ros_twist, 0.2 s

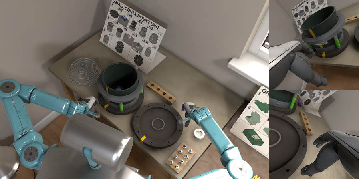R 601 -257 819, -2 8 -100, 94 33 1, 80, tips 15 0 125, 21 94 126, 4 94 125. L 456 177 872, 5 -16 -99, -96 -27 -1, 80, tips 15 1 125, 21 -94 125, 4 -94 125. Base. Camera -136 -224 2050, 54 18 -82, 31 -95 0

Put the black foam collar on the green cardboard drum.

right_twist: {linear: {x: -0.007, y: -0.026, z: -0.047}, angular: {x: -0.02, y: -0.01, z: 0.06}}
right_gripper: {position: 0.080}
right_thumb: {thumb_x: 0.000, thumb_y: 0.000, thumb_z: 0.000}
right_index: {index_x: 0.000, index_y: 0.000, index_z: 0.000}
right_middle: {middle_x: 0.000, middle_y: 0.000, middle_z: 0.000}
left_twist: {linear: {x: -0.018, y: -0.226, z: -0.070}, angular: {x: -0.03, y: 0.00, z: 0.28}}
left_gripper: {position: 0.080}
left_thumb: {thumb_x: 0.000, thumb_y: 0.000, thumb_z: 0.000}
left_index: {index_x: 0.000, index_y: 0.000, index_z: 0.000}
left_middle: {middle_x: 0.000, middle_y: 0.000, middle_z: 0.000}
cmd_vel: {linear: {x: 0.000, y: 0.000}, angular: {z: 0.00}}
